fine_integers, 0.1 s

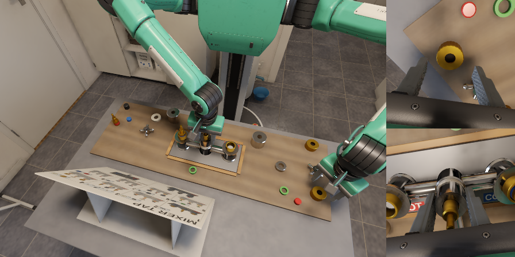R 583 -4 88, 0 0 -100, 3 -100 0, 39. L 642 396 68, 0 -1 -100, -70 -72 0, 64. Base. Camera 993 107 730, -56 -21 -80, -30 95 -4
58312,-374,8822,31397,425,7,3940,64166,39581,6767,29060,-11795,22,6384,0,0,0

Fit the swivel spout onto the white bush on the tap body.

58310,-352,8878,31406,424,29,2945,64155,39595,6769,29060,-11795,22,6384,1,3,1
